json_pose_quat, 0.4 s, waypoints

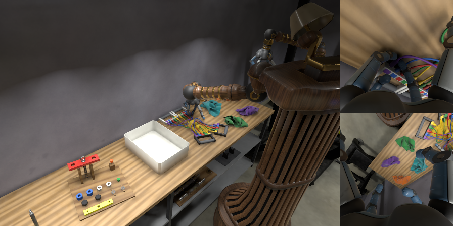R 518 -107 504, 0 0 -100, 89 46 0, 163, tips 0 -148 155, 80 0 179, 0 35 132, -80 0 179. L 748 337 20, -3 6 -100, -88 -47 0, 163, tips 0 148 155, 14 4 179, 0 -34 132, -19 3 179. Base. Camera -903 1094 1170, 80 -26 -54, -28 -96 5
{"right": {"position": [0.518, -0.107, 0.504], "rotation": [0.001, 0.517, 0.856, -0.001], "gripper": 0.163, "thumb": [0.000, -0.148, 0.155], "index": [0.080, 0.000, 0.179], "middle": [0.000, 0.035, 0.132], "ring": [-0.080, 0.000, 0.179]}, "left": {"position": [0.748, 0.337, 0.020], "rotation": [0.018, -0.857, 0.515, 0.026], "gripper": 0.163, "thumb": [0.000, 0.148, 0.155], "index": [0.014, 0.004, 0.179], "middle": [0.000, -0.034, 0.132], "ring": [-0.019, 0.003, 0.179]}, "base": [0.000, 0.000, 0.000]}

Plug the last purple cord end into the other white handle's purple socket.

{"left": {"position": [0.745, 0.336, 0.020], "index": [0.017, 0.002, 0.178], "middle": [0.000, -0.034, 0.133], "ring": [-0.012, 0.002, 0.178]}}
